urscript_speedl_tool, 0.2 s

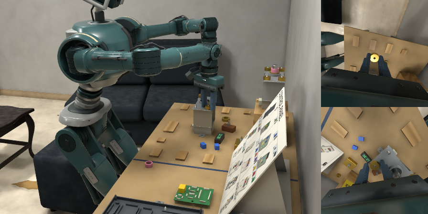R 170 510 1302, 1 100 0, -66 0 75, 33. L 204 463 1609, 0 100 1, 96 1 -29, 22. Base. Camera 649, -1 37 93, 100 3 0

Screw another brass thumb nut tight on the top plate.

speedl(in_tool([0.000, 0.001, 0.000, -0.02, -0.01, -2.22]), a=5) # right
rq_move(178) # right
speedl(in_tool([0.000, 0.000, 0.000, 0.00, 0.00, 0.00]), a=5) # left
rq_move(254) # left
set_base([0.000, 0.000, 0.00])
